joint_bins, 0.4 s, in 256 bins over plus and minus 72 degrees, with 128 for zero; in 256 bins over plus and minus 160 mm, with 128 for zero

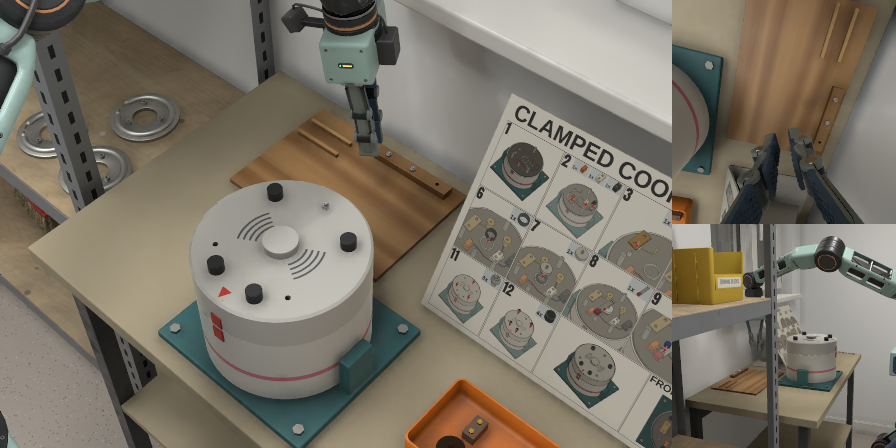R joints -33 59 -47 65 35 67 45, 669 82 866, 7 -11 -99, 81 59 -1, 15. Torso joints 288. Base. Camera 43 -602 1754, 42 51 -75, 76 -65 -2

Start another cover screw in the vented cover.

141 143 146 103 124 118 74 27 128 128 128 128
